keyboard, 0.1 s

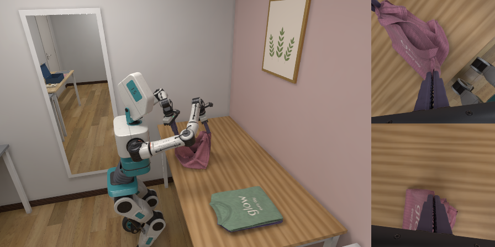R 143 791 1528, 32 93 16, 14 12 -98, 3. L -87 792 1502, 25 96 12, -43 22 -88, 3. Base. Camera 1050, -1 43 90, 100 3 0

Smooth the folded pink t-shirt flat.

R> r9 w1 i1 e2 l1 x2 L> a1 r10 w8 e2 l1 x1
